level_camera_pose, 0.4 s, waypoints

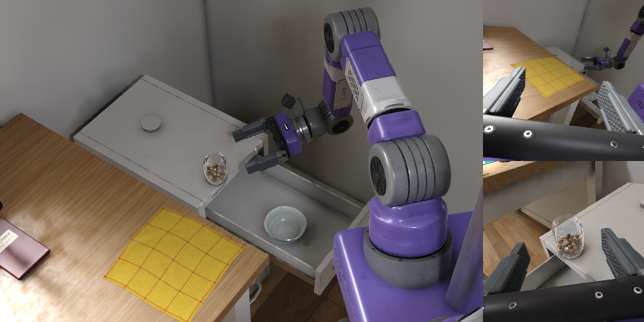R -38 1275 1153, -94 21 -28, -29 1 96, 94. L -99 1065 546, -18 9 98, 98 -5 19, 94. Camera 1452, -3 75 66, 100 4 0
R491819538406521472471501596094 L475766386482509598598495519094

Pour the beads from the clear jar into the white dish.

R482821537408518465465501594089
